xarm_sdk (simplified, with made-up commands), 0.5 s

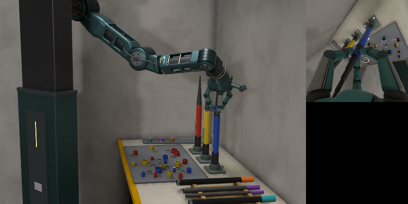R 305 -519 264, 34 23 -91, -87 45 -21, 22, tips 0 -20 152, 15 9 152, -19 11 153. Base. Camera -1062 -1232 548, 79 59 -17, 61 -80 1
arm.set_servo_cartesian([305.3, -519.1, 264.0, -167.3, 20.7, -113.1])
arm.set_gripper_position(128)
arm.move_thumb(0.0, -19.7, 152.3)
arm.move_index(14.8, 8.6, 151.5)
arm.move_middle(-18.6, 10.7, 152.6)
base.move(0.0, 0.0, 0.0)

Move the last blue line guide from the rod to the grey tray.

arm.set_servo_cartesian([305.1, -518.9, 271.2, -168.6, 18.6, -113.6])
arm.set_gripper_position(43)
arm.move_thumb(0.0, -17.2, 151.4)
arm.move_index(13.5, 7.6, 150.9)
arm.move_middle(-14.9, 8.7, 151.0)
